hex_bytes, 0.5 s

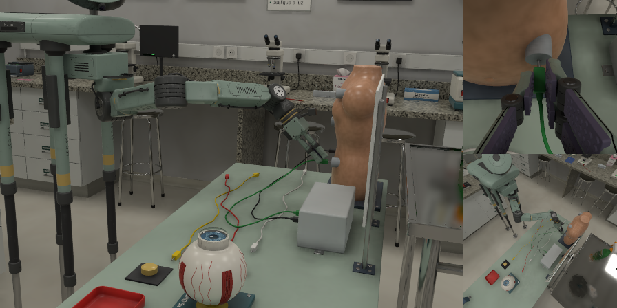R 302 400 1566, 65 72 -23, -34 0 -94, 12. Base. Camera 1294, 1 25 97, 100 -3 0

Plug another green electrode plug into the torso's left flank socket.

82E7FF833800800800FFB800800800
